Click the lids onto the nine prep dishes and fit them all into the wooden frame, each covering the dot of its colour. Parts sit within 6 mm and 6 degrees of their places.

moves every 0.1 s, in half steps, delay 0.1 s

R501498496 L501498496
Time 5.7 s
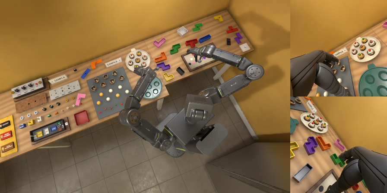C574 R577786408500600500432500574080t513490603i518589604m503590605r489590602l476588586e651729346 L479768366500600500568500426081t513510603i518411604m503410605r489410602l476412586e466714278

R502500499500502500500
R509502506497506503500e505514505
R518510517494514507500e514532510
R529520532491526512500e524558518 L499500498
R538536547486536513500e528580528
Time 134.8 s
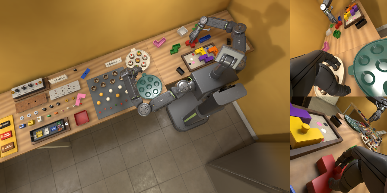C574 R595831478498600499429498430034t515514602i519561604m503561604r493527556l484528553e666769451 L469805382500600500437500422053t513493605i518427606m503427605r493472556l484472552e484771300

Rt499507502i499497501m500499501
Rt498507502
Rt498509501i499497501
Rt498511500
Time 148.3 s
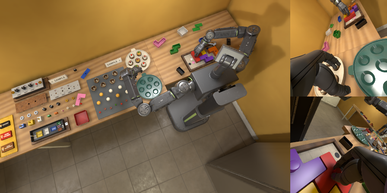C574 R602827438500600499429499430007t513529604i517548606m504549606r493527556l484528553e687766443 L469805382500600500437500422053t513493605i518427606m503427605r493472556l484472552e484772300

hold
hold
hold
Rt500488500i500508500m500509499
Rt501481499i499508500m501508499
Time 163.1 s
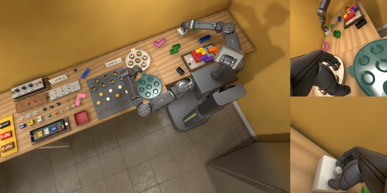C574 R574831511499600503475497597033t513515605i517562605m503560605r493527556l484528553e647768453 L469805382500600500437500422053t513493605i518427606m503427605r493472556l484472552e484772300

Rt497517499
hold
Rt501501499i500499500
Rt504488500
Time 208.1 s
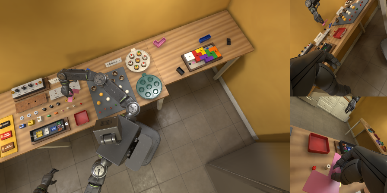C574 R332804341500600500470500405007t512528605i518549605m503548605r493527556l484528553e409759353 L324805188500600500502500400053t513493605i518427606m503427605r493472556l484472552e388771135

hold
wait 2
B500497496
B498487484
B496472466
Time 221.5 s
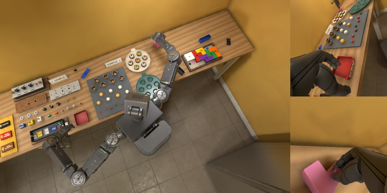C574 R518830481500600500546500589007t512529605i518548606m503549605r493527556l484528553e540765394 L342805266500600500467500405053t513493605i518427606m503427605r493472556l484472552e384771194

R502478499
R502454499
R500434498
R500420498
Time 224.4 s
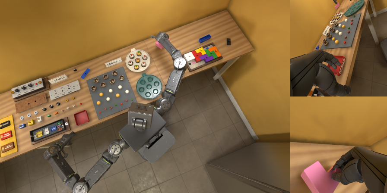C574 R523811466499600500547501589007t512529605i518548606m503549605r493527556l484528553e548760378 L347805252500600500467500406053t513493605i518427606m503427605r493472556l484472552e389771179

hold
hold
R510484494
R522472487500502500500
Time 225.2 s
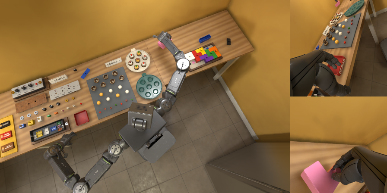C574 R529807463499600500549500587007t512529605i518548606m503549605r493527556l484528553e555761375 L347805252500600500467500406053t513493605i518427606m503427605r493472556l484472552e389771179

R619498435501516502500
R622498431502516500500
R622500431500516500500
R622500431500518500500e568534426
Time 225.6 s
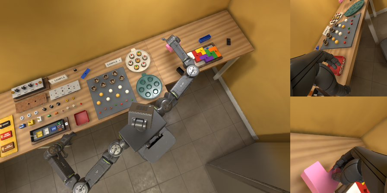C574 R549807452498600502557500582007t512529605i518548606m503549605r493527556l484528553e570768364 L347804252500600500467500406053t513493605i518427606m503427605r493472556l484472552e389771179

R624498432500518500500e562520423
R627498430500518500500e557512419
R627496430502518500500e553498418
R625498430502518500500e546486421
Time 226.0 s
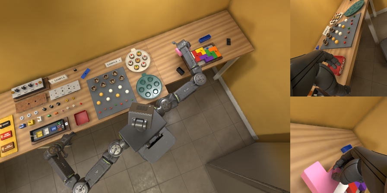C574 R570807441498600503565499576007t512529605i518548606m503549605r493527556l484528553e581772350 L347805252500600500467500406053t513493605i518427606m503427605r493472556l484472552e389771179

R622498431502518500500e543466420 Le501494496
R618498432502516500500e535456424 Le500494498
R606504440502514500500e526458436
R591508450500514500500e517472449 Le500506502
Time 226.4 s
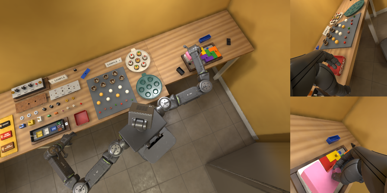C574 R591807429497600504573499569007t512529605i518548606m503549605r493527556l484528553e589768336 L347805252500600500467500406053t513493605i518427606m503427605r493472556l484472552e389771179

R564518464500510500500
R543524476500506500500
R522518487
R510510494500502500500
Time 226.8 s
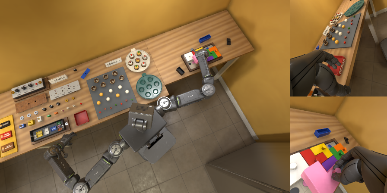C574 R604810422497600504577499564007t512529605i518548606m503549605r493527556l484528553e591765329 L347804252500600500467500406053t513493605i518427606m503427605r493472556l484472552e389771179

hold
hold
hold
hold
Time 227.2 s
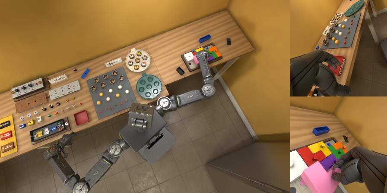C574 R605811422497600504577499563007t512529605i518548606m503549605r493527556l484528553e591765329 L347804252500600500467500406053t513493605i518427606m503427605r493472556l484472552e389771179

R497510495
R496522493502500500500
R496532493
R497532495502502500500
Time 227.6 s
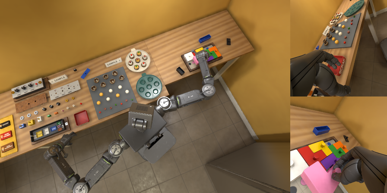C574 R605813421498600505577499563007t512529605i518548606m503549605r493527556l484528553e592765328 L347804252500600500467500406053t513493605i518427606m503427605r493472556l484472552e389771179

R497532495
R499532498
R500532502
R500532506
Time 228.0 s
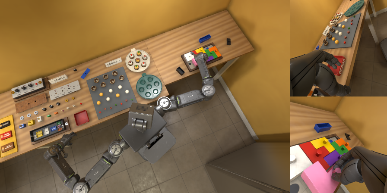C574 R604819421497600505578499563006t512529605i518548606m503549605r493527556l484528553e592766328 L347804252500600500467500406053t513493605i518427606m503427605r493472556l484472552e389771179

R500530506
R499530504
R500524500
R500518498
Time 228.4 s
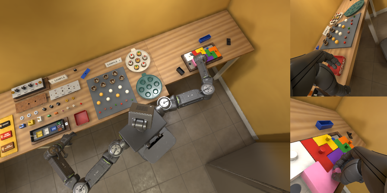C574 R604825422497600505578499563006t512529605i518548606m503549605r493527556l484528553e591767330 L347804252500600500467500406053t513493605i518427606m503427605r493472556l484472552e389771179

hold
R502502499
hold
hold
hold
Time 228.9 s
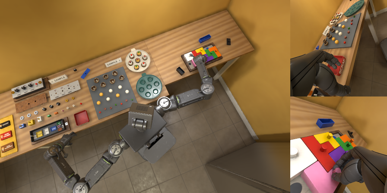C574 R605827422497600505578499563006t512529605i518548606m503549605r493527556l484528553e591767330 L347805252500600500467500406053t513493605i518427606m503427605r493472556l484472552e389771179

Rt501493500i500507500m500507500
Rt502481499i500508500m500508499
Rt504482498i499508500m500508499
Rt501486499i500509500m500510500
Rt499500500i500505500m500505501
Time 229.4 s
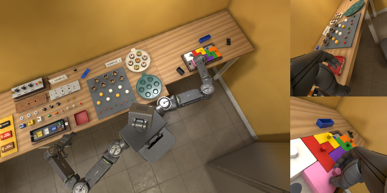C574 R605827422497600505578499563027t514516604i518555606m503556604r493527556l484528553e591767330 L347804252500600500467500406053t513493605i518427606m503427605r493472556l484472552e389771179

Rt498506501
Rt499508501m500499501
hold
hold
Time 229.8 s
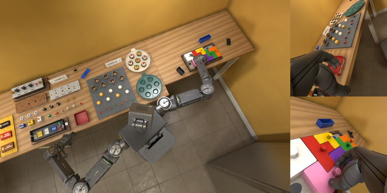C574 R605827422497600505578499563031t513517604i518560606m503561605r493527556l484528553e591767330 L347804252500600500467500406053t513493605i518427606m503427605r493472556l484472552e389771179

hold
hold
R498492500
R498482500498500500500
R498462500497500497500
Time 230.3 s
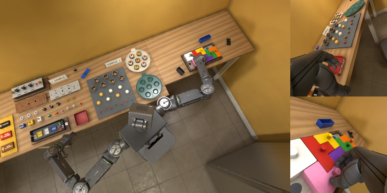C574 R605826422497600505578499563028t513519605i518560606m503560605r493527556l484528553e591767330 L347804252500600500467500406053t513493605i518427606m503427605r493472556l484472552e389771179

R500446498495500497500
R500434500495500497500
R500434500494500499500
R500446500494500499500
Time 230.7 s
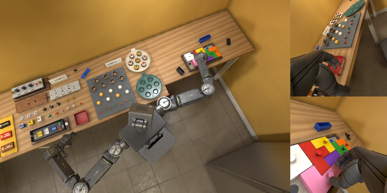C574 R605817422499600503578499563028t513519605i518560606m503560605r493527556l484528553e591765330 L347805252500600500467500406053t513493605i518427606m503427605r493472556l484472552e389771179

R498462500
R500480500
R500490500
hold
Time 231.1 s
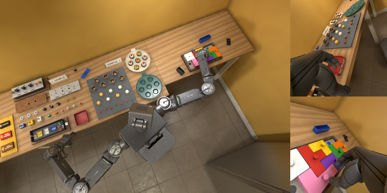C574 R604811422499600500578500563028t513519605i518560606m503560605r493527556l484528553e591764331 L347805252500600500467500406053t513493605i518427606m503427605r493472556l484472552e389771179

hold
hold
B502503504
B506511516
B512522534
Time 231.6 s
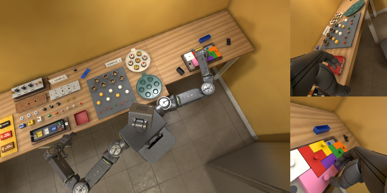C574 R603811422499600500577500563028t513519605i518560606m503560605r493527556l484528553e590764331 L347804250499600500468500405053t513493605i518427606m503427605r493472556l484472552e388771179

B518533551
B523541563
B525546569
B524547570
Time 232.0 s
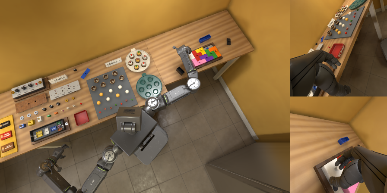C574 R562811433499600500567500574028t513519605i518560606m503560605r493527556l484528553e567764340 L334805225500600500482500402053t513493605i518427606m503427605r493472556l484472552e386771164

B522543565
R507500498500500500500 B519536555
B514525540
B508514522
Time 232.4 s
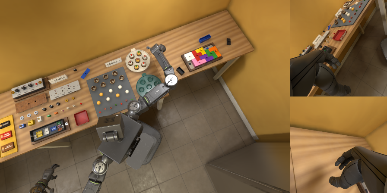C574 R512810438500600500553500585028t513519605i518560606m503560605r493527556l484528553e532764348 L324805193500600500500500400053t513493605i518427606m503427605r493472556l484472552e387771141

hold
hold
hold
hold
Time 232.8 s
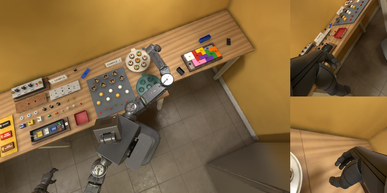C574 R506811439500600500551500586028t513519605i518560606m503560605r493527556l484528553e524764348 L324804190499600500502500400053t513493605i518427606m503427605r493472556l484472552e388771136

hold
hold
hold
hold
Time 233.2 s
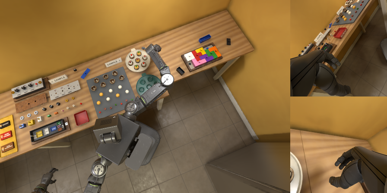C574 R506811438500600500551500586028t513519605i518560606m503560605r493527556l484528553e524764348 L323805189500600500502500400053t513493605i518427606m503427605r493472556l484472552e387771136

R490500498500490500500
R477500494500478500500
R450500487500468500500
R426500484500466500500
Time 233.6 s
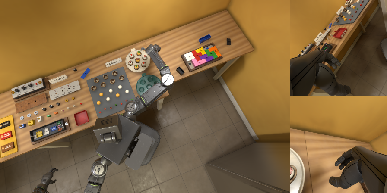C574 R504811438500600500545500589028t513519605i518560606m503560605r493527556l484528553e525764348 L323804190500600500502500400053t513493605i518427606m503427605r493472556l484472552e387771136

R398500479500464500500
R379500474500464500500
R365500471500466500500
R359500469500470502500
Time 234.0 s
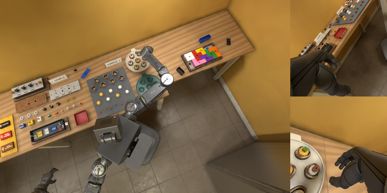C574 R486811434500600500525500597028t513519605i518560606m503560605r493527556l484528553e524763349 L323804189500600500502500400053t513493605i518427606m503427605r493472556l484472552e387771136

R359500469500474502500e463510542
R359502469500476502500e458512545
R359502469500478502500e448514551
R359502469500478500500
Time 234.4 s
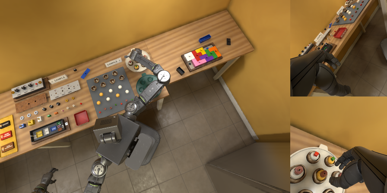C574 R462812429500600500509500600028t513519605i518560606m503560605r493527556l484528553e518764355 L323804190500600500502500400053t513493605i518427606m503427605r493472556l484472552e387771136

R361502470500478500500
R361500470500480500500
R361500470500482502500
R359500469500482502500
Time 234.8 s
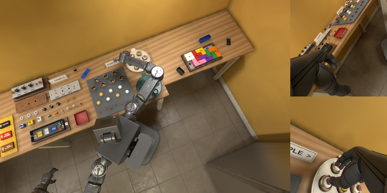C574 R437812424501600500497500600028t513519605i518560606m503560605r493527556l484528553e508766364 L323805190500600500502500400053t513493605i518427606m503427605r493472556l484472552e387771136

R361502470500482502500
R361502470500482500500
R361500470500484500500
R362500468500484500500
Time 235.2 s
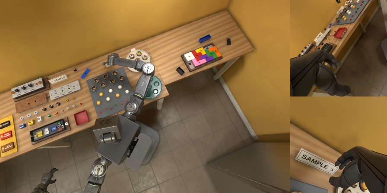C574 R413812419500600500487500599028t513519605i518560606m503560605r493527556l484528553e491768373 L323805190500600500502500400053t513493605i518427606m503427605r493472556l484472552e387771136

R362500468500484502500
R362502468500484502500e385502517
R361500470501486502500e380486509 Le500498498
R361500470501486502500e376470500 Le498498500
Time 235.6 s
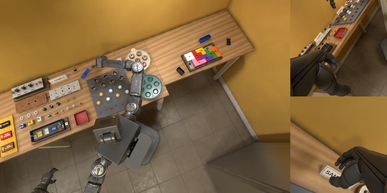C574 R388813414500600499477501597028t513519605i518560606m503560605r493527556l484528553e472771378 L323805190500600500502500400053t513493605i518427606m503427605r493472556l484472552e388771136

R363500470502486500500e375460490
R363502470502486500500e371468480
R363514472502486500500e369486470
R367532471501488502500e369508461
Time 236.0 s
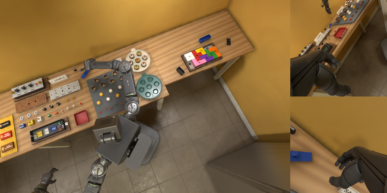C574 R364813409501600500469501595028t513520605i518560606m503560605r493527556l484528553e450765377 L323805189500600500502500400053t513493605i518427606m503427605r493472556l484472552e388771136

R381558474500490502500e379528456
R399574477500490502500e395540451
R428570484
R453554490501494502500
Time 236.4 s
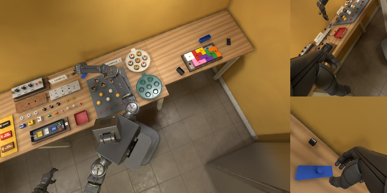C574 R343823404501600499463501593028t513520605i518560606m503560605r493527556l484528553e428768370 L323805189500600500502500400053t513493605i518427606m503427605r493472556l484472552e388771136

R478528497
R494512500
hold
hold
